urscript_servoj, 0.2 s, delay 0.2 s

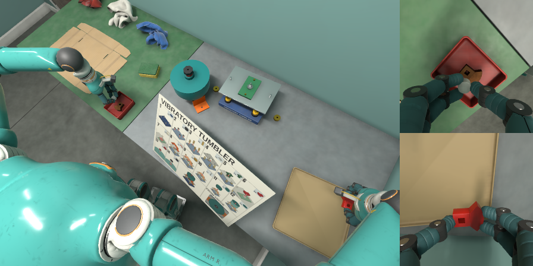R joints 98 120 -98 66 -68 68 153, 329 -780 79, 7 -18 -98, 99 -11 9, 32, tips 0 -23 144, 12 27 146, -12 25 146. L joints 114 72 -76 119 -81 86 -84, 450 171 80, 1 0 -100, -92 -40 -1, 8, tips 0 13 145, 12 -12 146, -12 -12 146. Torso joints 373. Base. Camera 216 -392 728, 28 20 -94, 33 -94 -10
servoj([1.7123, 2.0926, -1.7148, 1.1555, -1.1859, 1.1786, 2.6695]) # right
rq_move(191) # right
set_thumb([0.000, -0.023, 0.144]) # right
set_index([0.012, 0.027, 0.146]) # right
set_middle([-0.012, 0.025, 0.146]) # right
servoj([1.9862, 1.2605, -1.3304, 2.0774, -1.4204, 1.5044, -1.4711]) # left
rq_move(239) # left
set_thumb([0.000, 0.013, 0.145]) # left
set_index([0.012, -0.012, 0.146]) # left
set_middle([-0.012, -0.012, 0.146]) # left
set_torso([0.373])
set_base([0.000, 0.000, 0.0000])

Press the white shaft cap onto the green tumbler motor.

servoj([1.0100, 2.0311, -1.3136, 1.1254, -1.0296, 1.1007, 2.6424]) # right
rq_move(220) # right
set_thumb([0.000, 0.017, 0.121]) # right
set_index([0.012, -0.006, 0.133]) # right
set_middle([-0.012, -0.013, 0.127]) # right
servoj([1.6985, 1.1680, -1.0915, 2.0270, -1.5131, 1.6291, -1.4876]) # left
rq_move(255) # left
set_thumb([0.000, 0.005, 0.142]) # left
set_index([0.012, -0.006, 0.144]) # left
set_middle([-0.012, -0.006, 0.144]) # left
set_torso([0.409])
